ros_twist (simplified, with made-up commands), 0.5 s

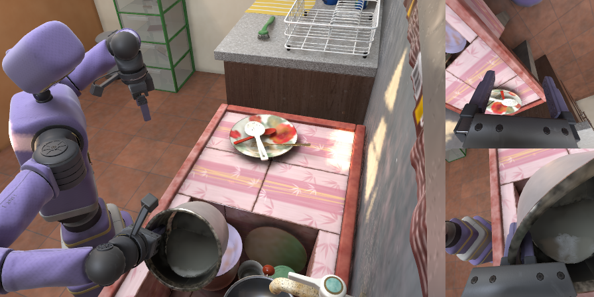R 208 -335 115, 56 60 -57, 67 -74 -12, 3. L 276 -25 219, 0 0 -100, 0 100 0, 68. Camera 207 -798 721, 26 70 -67, 91 -41 -8

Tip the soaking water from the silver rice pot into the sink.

right_twist: {linear: {x: -0.013, y: -0.017, z: -0.002}, angular: {x: 0.23, y: -0.22, z: 0.00}}
right_gripper: {position: 0.000}
left_twist: {linear: {x: 0.000, y: 0.000, z: 0.000}, angular: {x: 0.00, y: 0.00, z: 0.00}}
left_gripper: {position: 0.068}
